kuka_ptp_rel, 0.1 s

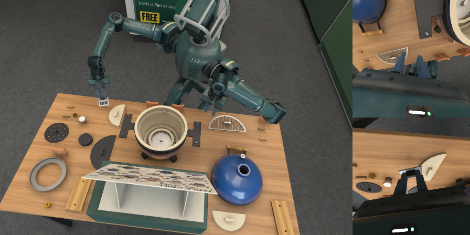R joints 109 51 -117 89 -69 59 -26, 549 -242 848, 21 31 -93, -84 54 -1, 23. L joints 133 80 -93 133 -56 112 -106, 258 303 1000, 0 0 -100, 25 -97 0, 30. Torso joints 259. Base. Camera 851 605 1879, -42 -37 -83, -72 70 5

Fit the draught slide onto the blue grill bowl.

R: PTP_REL {A1 0.78, A2 -2.60, A3 0.61, A4 0.25, A5 0.30, A6 4.07, A7 -3.74}
R: GRIP(0.5)
L: PTP_REL {A1 -0.05, A2 0.05, A3 -0.04, A4 0.06, A5 -0.07, A6 -0.05, A7 -0.02}
